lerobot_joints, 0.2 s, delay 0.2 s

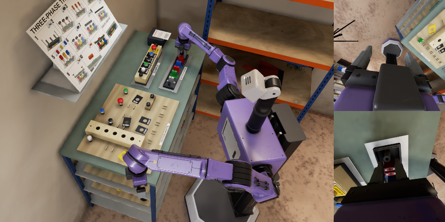R joints 125 117 79 67 -66 -128 -65, 176 -789 49, 0 0 -100, -87 49 0, 31. L joints 148 5 24 61 20 -111 55, 564 162 320, 0 0 -100, 0 -100 0, 94. Torso joints 726. Base. Camera 568 611 1397, -13 -58 -81, -98 18 3
{"right_j1.pos": 124.8, "right_j2.pos": 116.7, "right_j3.pos": 78.6, "right_j4.pos": 66.8, "right_j5.pos": -66.3, "right_j6.pos": -127.8, "right_j7.pos": -65.4, "right_grip.pos": 33, "left_j1.pos": 148.4, "left_j2.pos": 4.8, "left_j3.pos": 24.3, "left_j4.pos": 61.1, "left_j5.pos": 19.7, "left_j6.pos": -110.9, "left_j7.pos": 54.6, "left_grip.pos": 100, "t1.pos": 726.2, "forward.pos": 0.0, "left.pos": 0.0, "turn_left.pos": 0.0}

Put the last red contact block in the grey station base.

{"right_j1.pos": 127.3, "right_j2.pos": 115.9, "right_j3.pos": 74.8, "right_j4.pos": 63.4, "right_j5.pos": -68.8, "right_j6.pos": -124.9, "right_j7.pos": -68.3, "right_grip.pos": 21, "left_j1.pos": 147.7, "left_j2.pos": 3.9, "left_j3.pos": 24.5, "left_j4.pos": 59.6, "left_j5.pos": 20.4, "left_j6.pos": -112.0, "left_j7.pos": 55.4, "left_grip.pos": 100, "t1.pos": 724.6, "forward.pos": 0.0, "left.pos": 0.0, "turn_left.pos": 0.0}
